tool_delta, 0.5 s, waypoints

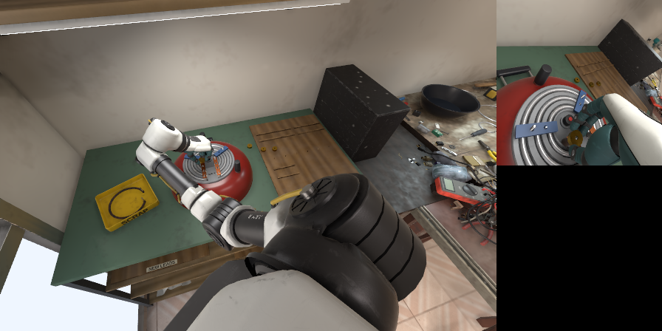R -177 590 510, -1 100 0, 73 0 68, 17, tips 12 29 124, 25 61 125, 5 62 126, -10 43 56, -22 42 51. Base. Head -51 51. Camera 732, 0 78 63, 100 0 0

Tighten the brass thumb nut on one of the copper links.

R499500498501499389511t503496500i499507500m501507499r500498506l500498504 B500500500
